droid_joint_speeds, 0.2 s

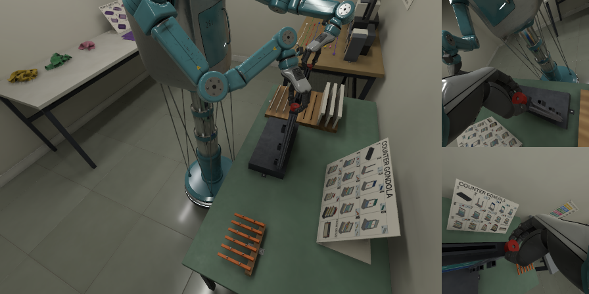R joints 39 10 -50 96 -2 -111 81, 479 -116 1142, 1 0 -100, 77 -64 1, 23, tips 14 26 124, 24 64 125, 6 66 125. L joints 63 24 -56 47 92 -102 -109, 480 214 1143, 0 0 -100, 63 78 0, 23, tips 15 -27 124, 25 -66 126, 6 -66 125. Torso joints 577. Base. Camera 502 -772 1600, -31 60 -74, 91 41 -5

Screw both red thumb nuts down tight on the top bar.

[0.00, 0.00, 0.00, -0.01, 0.00, 0.00, 0.00, 0.73, -0.014, -0.046, 0.010, 0.005, 0.032, 0.006, 0.000, 0.031, 0.008, 0.00, 0.00, 0.00, 0.00, 0.00, 0.00, 0.00, 0.74, 0.008, 0.041, 0.010, 0.004, -0.027, 0.006, -0.001, -0.026, 0.006, 0.000, 0.000, 0.000, 0.00]
